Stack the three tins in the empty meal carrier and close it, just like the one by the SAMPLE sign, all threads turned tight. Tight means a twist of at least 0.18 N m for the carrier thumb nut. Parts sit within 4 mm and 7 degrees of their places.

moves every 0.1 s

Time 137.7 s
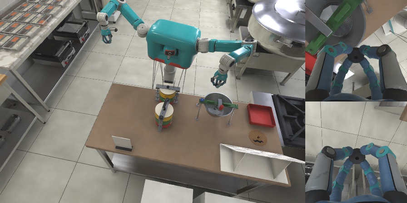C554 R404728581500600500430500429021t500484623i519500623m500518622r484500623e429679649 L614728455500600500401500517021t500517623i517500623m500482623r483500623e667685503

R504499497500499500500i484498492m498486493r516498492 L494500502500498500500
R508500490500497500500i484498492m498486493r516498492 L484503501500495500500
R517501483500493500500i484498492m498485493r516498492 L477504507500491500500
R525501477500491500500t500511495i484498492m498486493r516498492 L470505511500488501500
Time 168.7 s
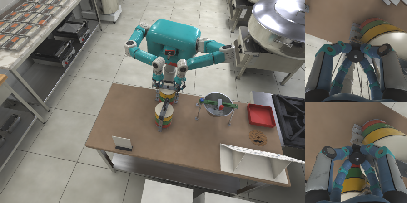C554 R510750474500600500584500445025t500483623i519500624m500521624r481500624e460704526 L549749467500600500445500416024t500519623i520500623m500481624r482500624e620676474

R500499501500543500500t500504498i492500496m500492496r508500496e500497500 L500499501500543499500i498500499m500504498r504500498
R500499501500554500500t500506497i489500494m500488495r511500495 L501499501500554500500t500495498i493500497m500510496r509500496
R500498501500552500500m500489495 L501499501500552500500t500494497i491500496m500512495r511500496
R500498500500532500500t500506497i488500494m500488495r511500495 L500499501499532500500
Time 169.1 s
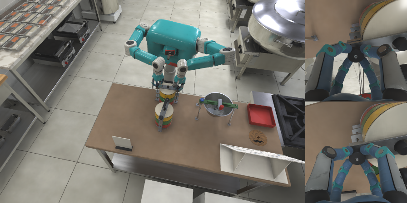C554 R511750475500600500528500404023t500484623i518500624m500520623r482500623e460704526 L550749467500600500404500472022t500518623i519500623m500482623r483500623e621680473

R500498500500512500500t500507496i486500493m500487494r512500494 L500499500499512500500t500494497
Rt500508496i485500493m500486494r513500494
Rt500506497i487500494m500488495r511500495
Rt500504498i492500496m500493497r507500497 L500499500500500500500t500496498i494500497m500508497r507500497
